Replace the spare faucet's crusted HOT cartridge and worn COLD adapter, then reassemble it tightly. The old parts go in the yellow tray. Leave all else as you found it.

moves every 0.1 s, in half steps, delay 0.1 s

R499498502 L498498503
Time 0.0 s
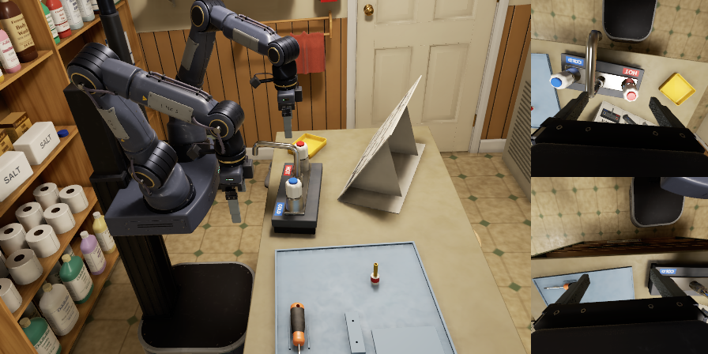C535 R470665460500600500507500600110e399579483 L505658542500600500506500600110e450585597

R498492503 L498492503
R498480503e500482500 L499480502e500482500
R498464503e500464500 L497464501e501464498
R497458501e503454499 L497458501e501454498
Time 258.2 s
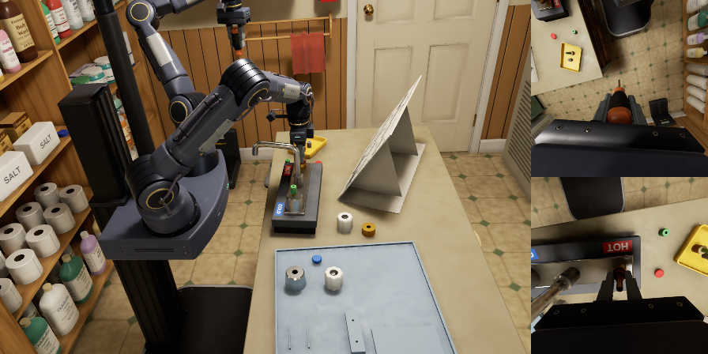C535 R513694551499600500517500599019e480599489 L466625642500600499410501543029e394586617

hold
hold
hold
R497500498500500500532
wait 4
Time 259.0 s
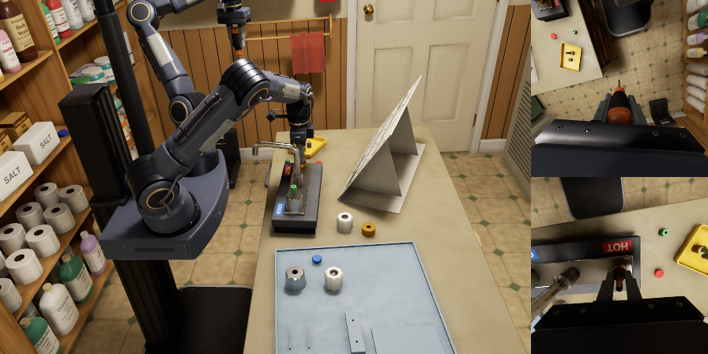C535 R512694551499600500517500599026e480599489 L466625642500600499410501543029e394586617

hold
hold
hold
hold
R499480497
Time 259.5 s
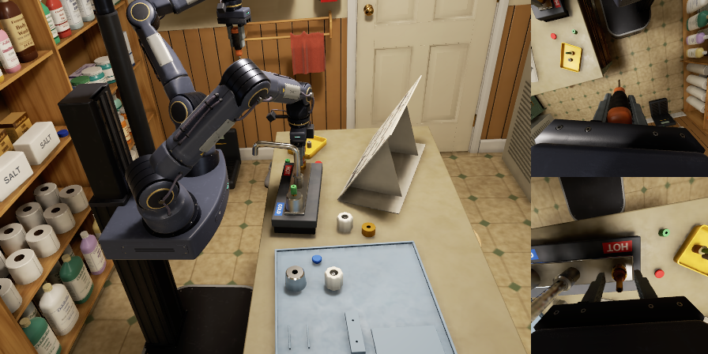C535 R512694551499600500517500599051e480599489 L466625642500600499410501543029e394586617

R499452497
R500420496
R502400489
R516400470
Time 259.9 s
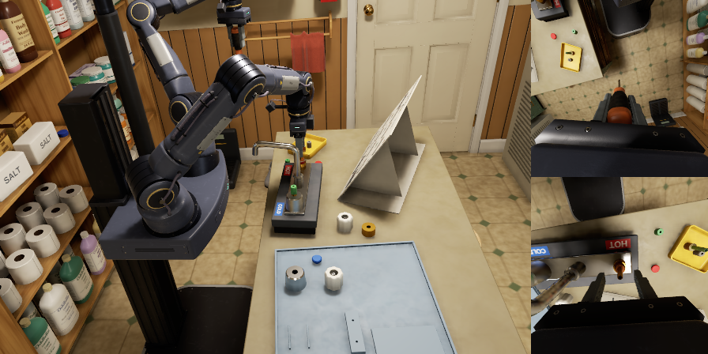C535 R513680550500600500517500599051e476594486 L466625642500600499410501543029e394586617

R531414444
R547430419
R553446408
R556454403e499498443
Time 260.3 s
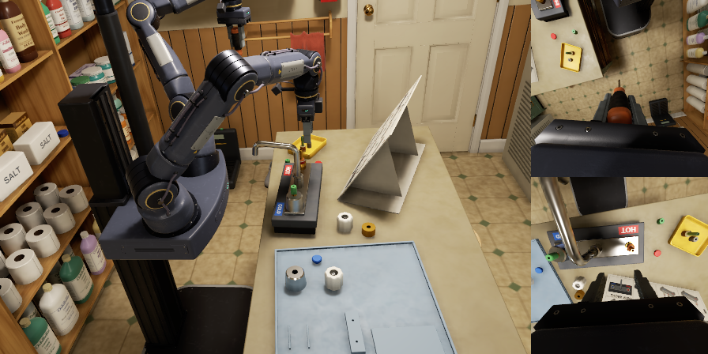C535 R522665536499600500517500599051e473589477 L466625642500600499410501543029e394586617

R556458403501500498500
R557460401
R555464402
R559470398
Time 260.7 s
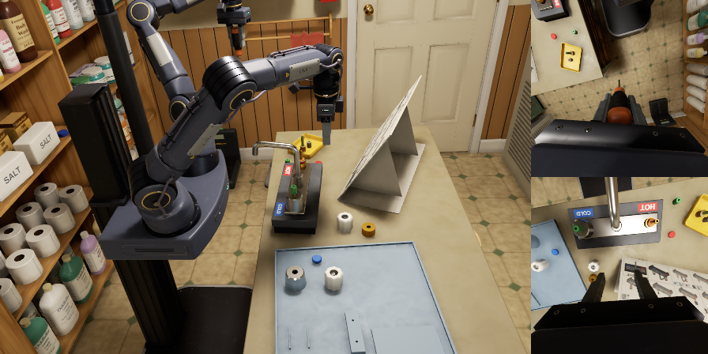C535 R534657516500600501517499599051e474590467 L466625642500600499410501543029e394586617

R558476400
R559490398
R558506400
R550538413
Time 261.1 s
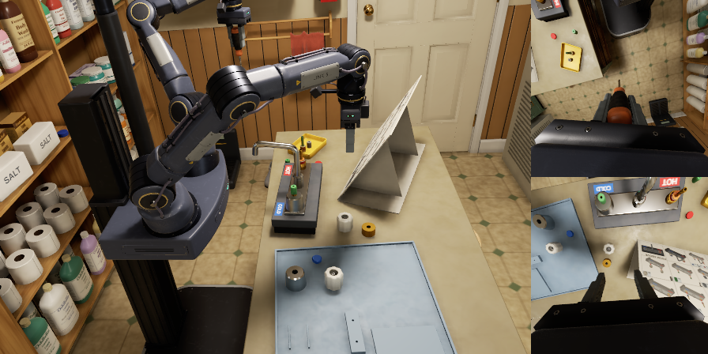C535 R547655497500600501517499599051e477594461 L466625642500600499410501543029e394586617

R539570428
R526598450e525540473
R516608470e523540477
R508618484e525540482
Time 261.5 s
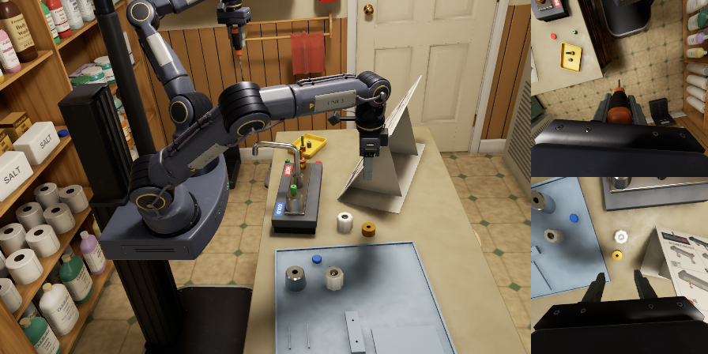C535 R553673485500600501517499599051e482602456 L466625642500600499410501543029e394586617

R503618490e525538489
R501616494e526542492
R499616495e526548495
R499600497
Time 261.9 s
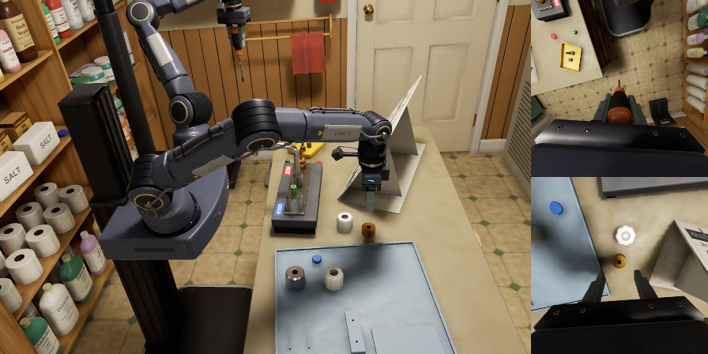C535 R554697484500600500517500599051e487611454 L466625642500600499410501543029e394586617

R499576497
R499544497
R497518498
hold
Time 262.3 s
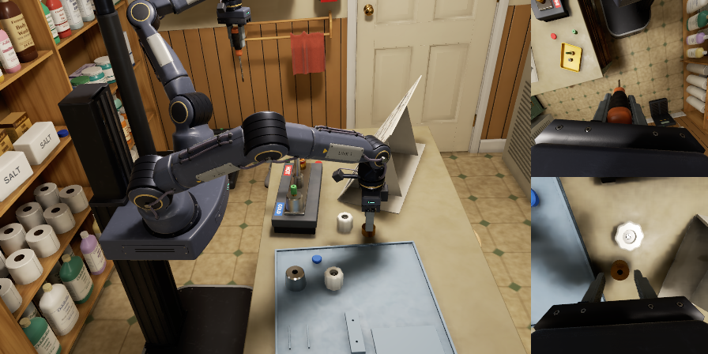C535 R554708484500600500517500599051e490616454 L466625642500600499410501543029e394586617

hold
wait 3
R500498500
hold
hold
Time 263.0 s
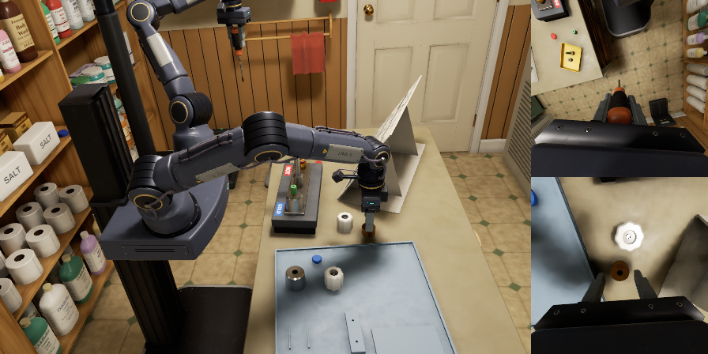C535 R554708484500600501517499599051e490616454 L466625642500600499410501543029e394586617

hold
R498514499
R498528499
R497532498
R498524499
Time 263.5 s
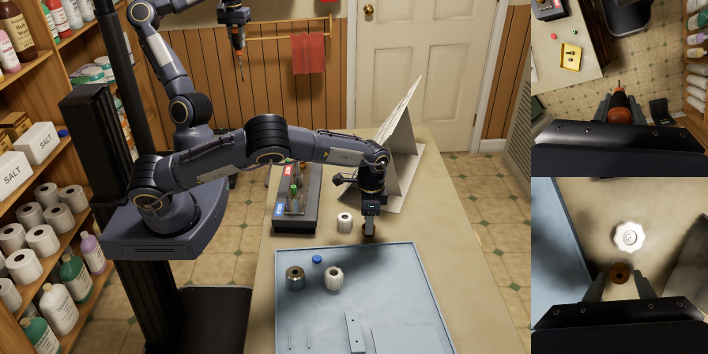C535 R554713484500600501517500599051e491618455 L466625642500600499410501543029e394586617

hold
R498504499
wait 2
R498498499500500500460
R498498499500500500460
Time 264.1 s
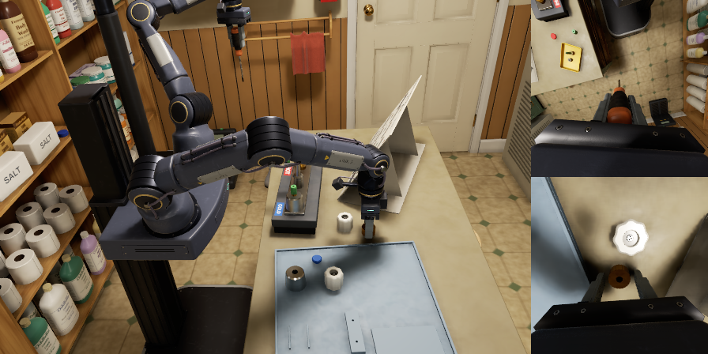C535 R554715484500600500517500599051e491619455 L466625642500600499410501543029e394586617

R498500499500500500460
R497500498500500500460
R497498498500500500462
hold
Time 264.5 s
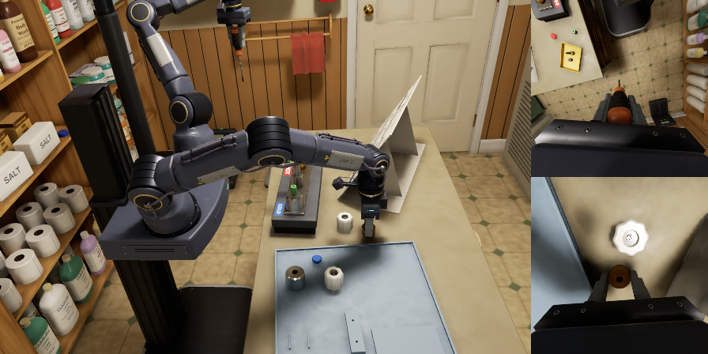C535 R554715484500600500517500599038e491619455 L466625642500600499410501543029e394586617

hold
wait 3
R498472499
R498442499
R497408501501498498500
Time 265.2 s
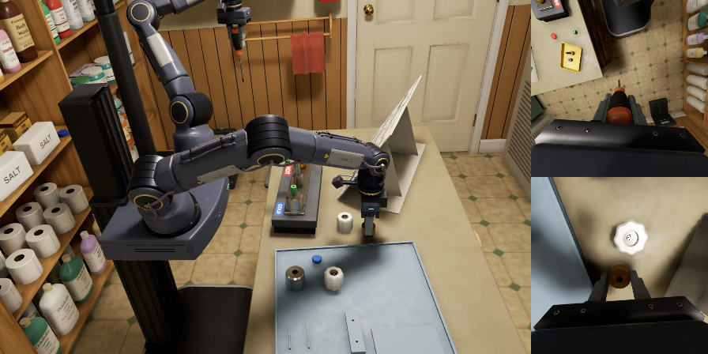C535 R554709484500600500517500599038e490616455 L466625642500600499410501543029e394586617

R496394502500494500500
R494384506500490500500e474456496
R492384509500482500500
R488384516500468500500
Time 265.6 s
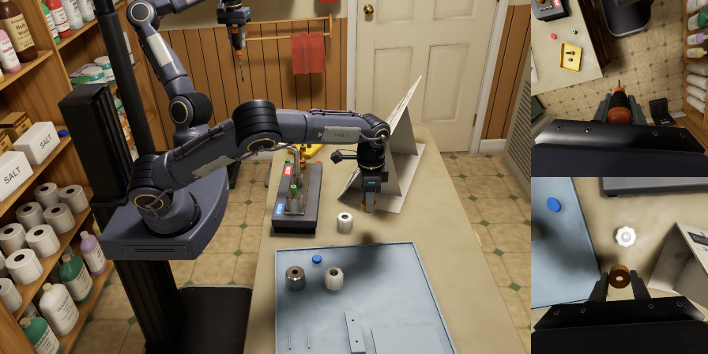C535 R554687485500600500510500600038e485606454 L466625642500600499410501543029e394586617

R482392526500450500500
R474414536500434500500
R471434543500422500500
R470458545500416500500
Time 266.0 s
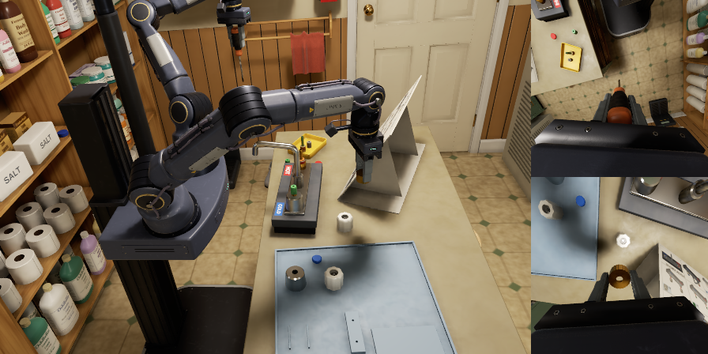C535 R549669492500600501467500594038e480600456 L466625642500600499410501543029e394586617

R470472545500416500500
R469482544500416500500
R467486548500414500500e502502501
R468490546500414500500
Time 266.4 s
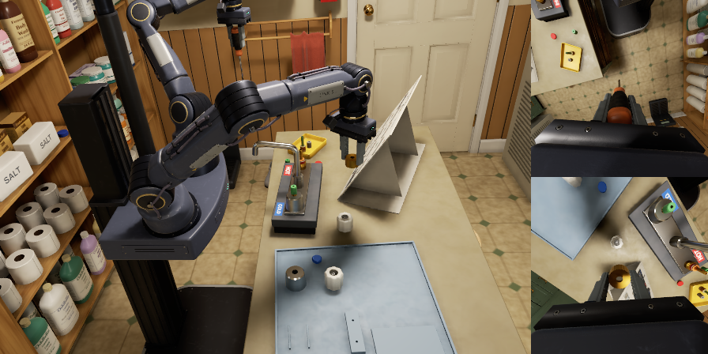C535 R543664502500600500419500559038e479598457 L466625642500600499410501543029e394586617

R469496544500414500500
R469498547500416500500
R468498546500416500500
R469498544500416500500
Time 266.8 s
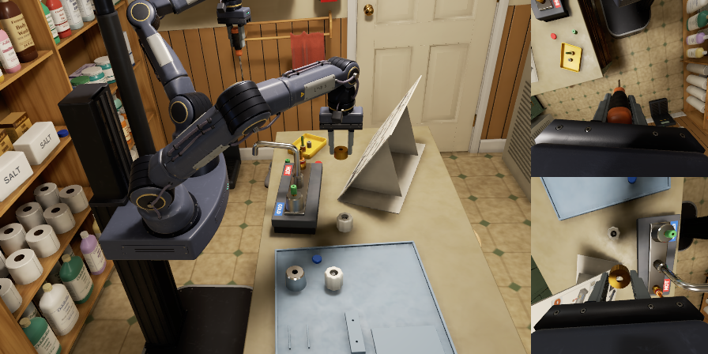C535 R537664512500600500400500502038e480599458 L466625642500600499410501543029e394586617

R469500544502416501500
R469502547502414501500e514514508
R468502546500414500500e515516509
R469502544501416498500
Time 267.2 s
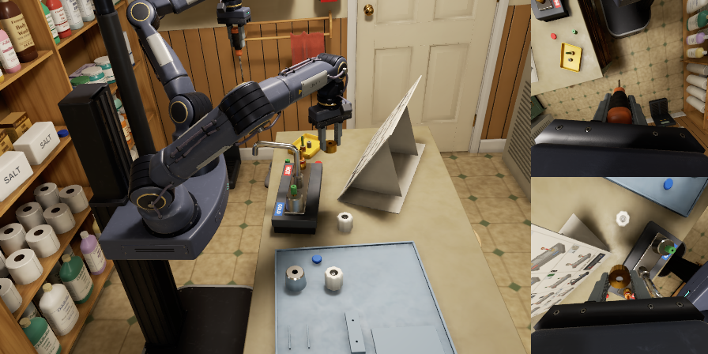C535 R531665521499600500417499445038e483601460 L466625642500600499410501543029e394586617

R469504544501416498500
R469504547500416500500
R470504545500414500500
R468504546502414501500
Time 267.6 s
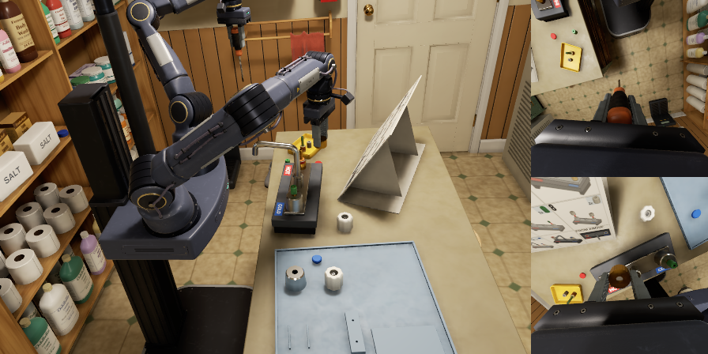C535 R525666531500600500463499407038e485604464 L466625642500600499410501543029e394586617

R469506544500416500500e515520521
R468508546500416500500e517522526
R469510547500414500500e516522528
R469512544502414501500e514522527
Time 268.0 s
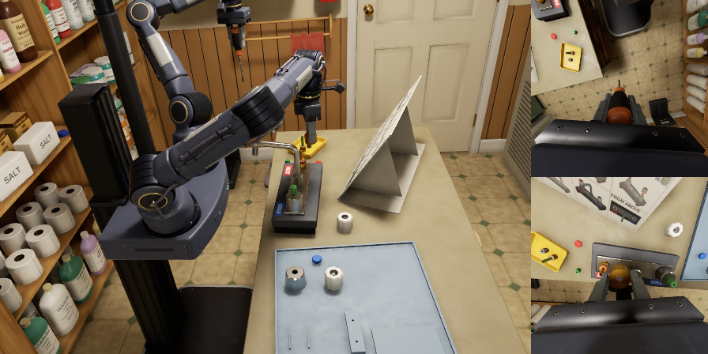C535 R519668541499600499522499402038e488608469 L466625642500600499410501543029e394586617

R469518544503416499500e515524525
R470532542501420498500e516528528
R475544537500432500500e517530526
R484548523500456500500e515528518
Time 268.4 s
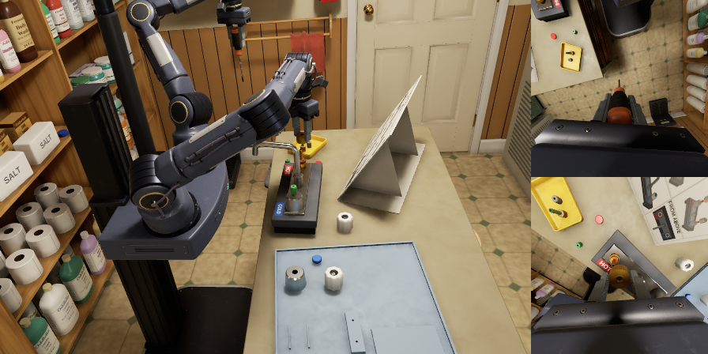C535 R514674549500600499570500429038e491613475 L466625642500600499410501543029e394586617

R492542509e510522506
R496524500501496498500
hold
hold
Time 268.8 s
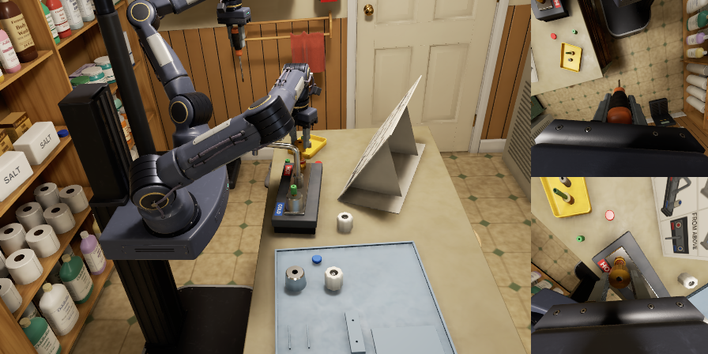C535 R513680551500600500576500435038e492616475 L466625642500600499410501543029e394586617

hold
R501498498
R504498498
hold
hold
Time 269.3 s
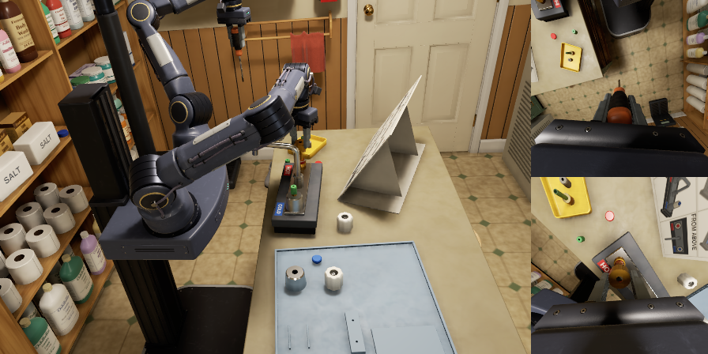C535 R513680551500600500576500435038e492616476 L466625642500600499410501543029e394586617

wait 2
R497502498
R497506498
R497508498
R498508499
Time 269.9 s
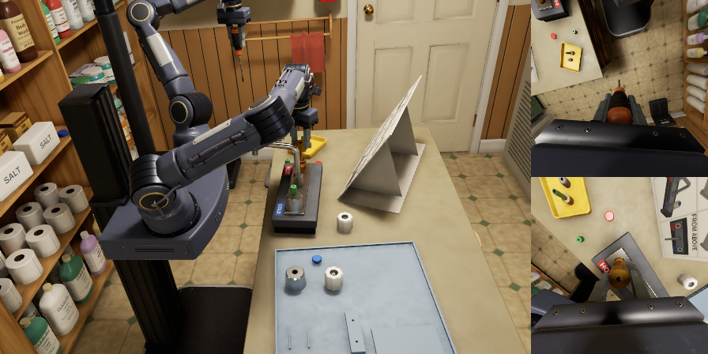C535 R513681551500600500576500435038e493616475 L466625642500600499410501543029e394586617

R498510499
R498510499
R498510496
R498510496
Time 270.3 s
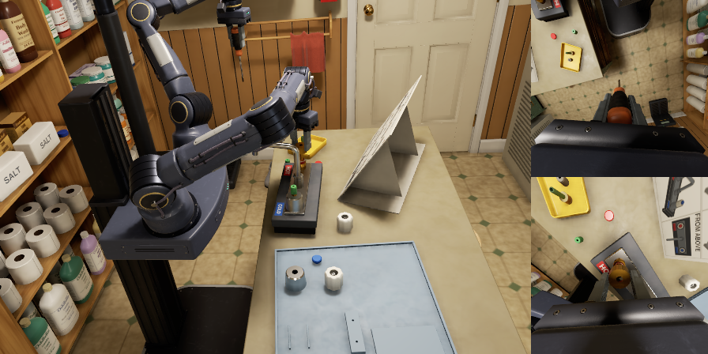C535 R513683551500600500576499435038e493617476 L466625642500600499410501543029e394586617

R497510498
R498510499
R498510499
R497510498
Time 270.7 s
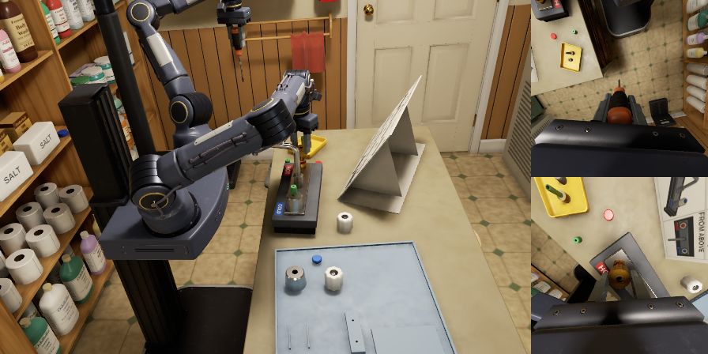C535 R513686551500600500576499435038e493618476 L466625642500600499410501543029e394586617

R497510498
R498508499
R498508499
R499508497
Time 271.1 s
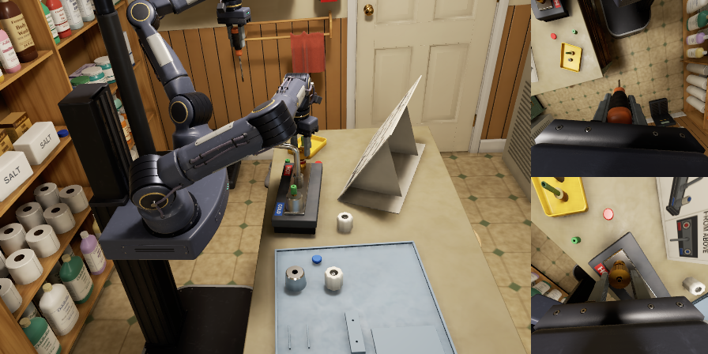C535 R513688551500600500576500435038e494619476 L466625642500600499410501543029e394586617

R498510496
R499510497
R498510499
R498510499
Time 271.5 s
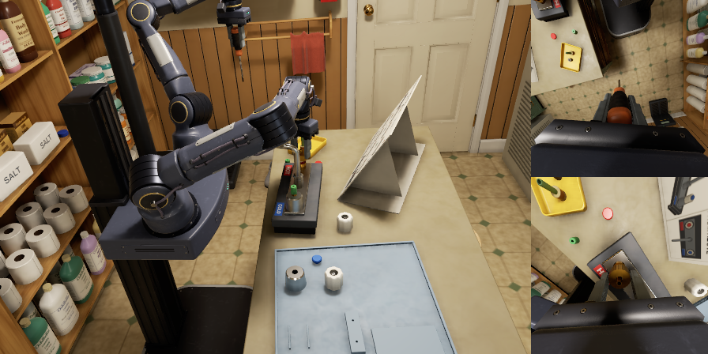C535 R513690551500600500576499435038e494620476 L466625642500600499410501543029e394586617

R497510498
R497510498
R497510498
R498510499
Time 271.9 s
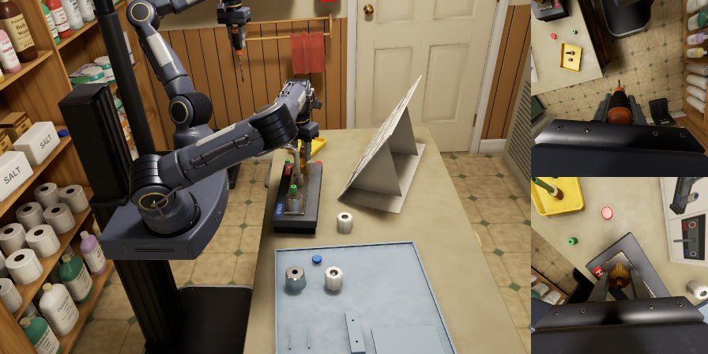C535 R513693551500600500576499435038e495621476 L466625642500600499410501543029e394586617

R498508499
R498498499
hold
hold
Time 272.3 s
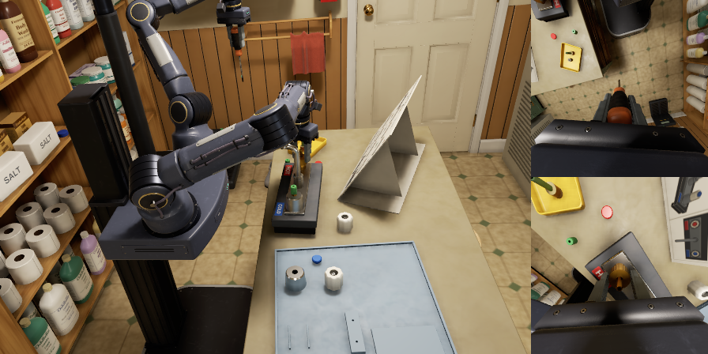C535 R513693551500600500576499435038e495621476 L466625642500600499410501543029e394586617

hold
hold
hold
R500498500500548500500
R500498500500594500500
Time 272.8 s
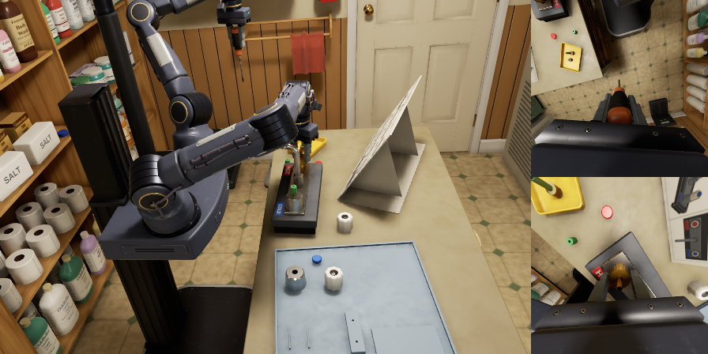C535 R513693551500600499569500428038e494620476 L466625642500600499410501543029e394586617

R500498500500620500500e491480506
R500498500500620500500
R500498500500624500500
R499498502501622498500
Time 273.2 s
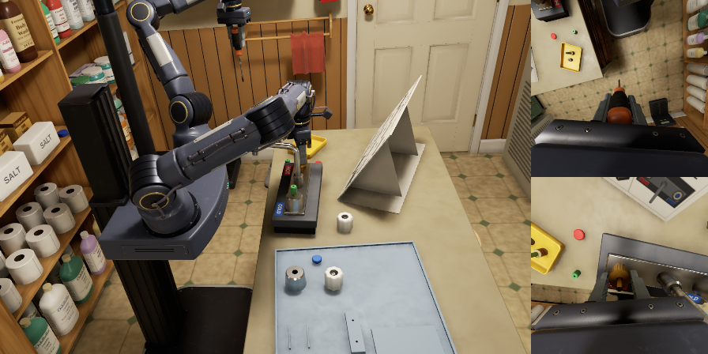C535 R513693550499600500492499400038e492616478 L466625642500600499410501543029e394586617

R499498502501626498500e488476509
R499498502501624498500
R499498502500624500500
R499498502500624500500
